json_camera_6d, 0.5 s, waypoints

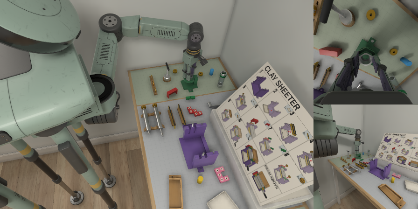R 172 -160 1134, 2 61 79, 74 -54 40, 35. Base. Camera 877, -1 -62 -79
{"arm": {"position": [0.172, -0.160, 1.134], "rotation": [-0.674, -0.578, 0.459, 0.738, -0.542, 0.402], "gripper": 0.035}, "base": [0.000, 0.000, 0.000]}

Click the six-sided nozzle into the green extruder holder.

{"arm": {"position": [0.172, -0.152, 1.146], "rotation": [-0.667, -0.580, 0.468, 0.745, -0.529, 0.407], "gripper": 0.000}, "base": [-0.001, 0.000, 0.000]}
